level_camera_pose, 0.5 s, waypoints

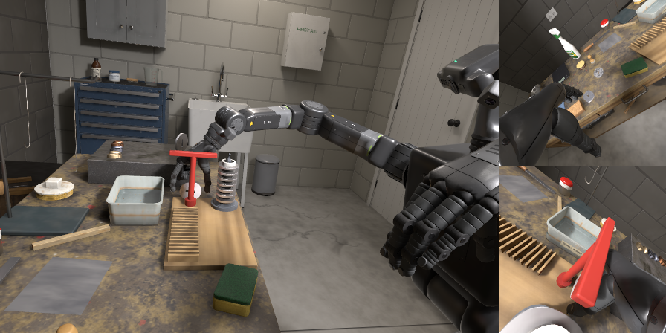R -126 362 837, 3 99 -12, -97 0 -24, 54, tips 15 -1 125, 15 94 125, 7 43 74, -10 40 66, -21 39 60. L 232 173 302, 0 100 0, 99 0 16, 96, tips 15 12 123, 21 -106 124, 4 -106 125, -13 -107 122, -28 -104 102. Base. Camera 411, 4 32 95, 99 -12 0
R468591459503599488403500476054t500500500i500500500m500500500r500500500l500500500 L558543325500600500599500516096t500500500i500500500m500500500r500500500l500500500 B500500500

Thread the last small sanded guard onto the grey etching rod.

R468592459503599488403500476042t500510500i500487501
